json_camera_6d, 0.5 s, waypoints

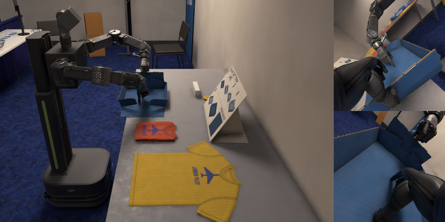R -164 -71 1858, 0 88 47, 15 -47 87, 59, tips 14 -10 102, 13 86 105, 5 37 63, -8 34 56, -18 33 50. L -165 -244 1990, 0 95 31, -2 -31 95, 28, tips 14 -11 90, 13 -67 91, 5 -37 62, -8 -34 56, -18 -33 50. Base. Camera 808, 1 -89 -46
{"right": {"position": [-0.164, -0.071, 1.858], "rotation": [-0.989, -0.068, 0.133, 0.150, -0.466, 0.872], "gripper": 0.059, "thumb": [0.014, -0.010, 0.102], "index": [0.013, 0.086, 0.105], "middle": [0.005, 0.037, 0.063], "ring": [-0.008, 0.034, 0.056], "little": [-0.018, 0.033, 0.050]}, "left": {"position": [-0.165, -0.244, 1.990], "rotation": [-1.000, 0.001, -0.018, -0.018, -0.314, 0.949], "gripper": 0.028, "thumb": [0.014, -0.011, 0.090], "index": [0.013, -0.067, 0.091], "middle": [0.005, -0.037, 0.062], "ring": [-0.008, -0.034, 0.056], "little": [-0.018, -0.033, 0.050]}, "base": [0.000, 0.000, 0.000]}

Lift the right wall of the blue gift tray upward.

{"right": {"position": [-0.164, -0.059, 1.861], "rotation": [-0.988, -0.074, 0.133, 0.152, -0.476, 0.866], "gripper": 0.043, "thumb": [0.016, -0.007, 0.103], "index": [0.014, 0.076, 0.107], "middle": [0.005, 0.037, 0.063], "ring": [-0.008, 0.034, 0.056], "little": [-0.018, 0.032, 0.050]}, "left": {"position": [-0.163, -0.240, 1.980], "rotation": [-1.000, 0.005, -0.023, -0.024, -0.333, 0.943], "gripper": 0.027, "thumb": [0.014, -0.012, 0.090], "index": [0.013, -0.067, 0.091], "middle": [0.005, -0.037, 0.063], "ring": [-0.008, -0.034, 0.056], "little": [-0.018, -0.032, 0.050]}, "base": [0.000, 0.000, 0.000]}
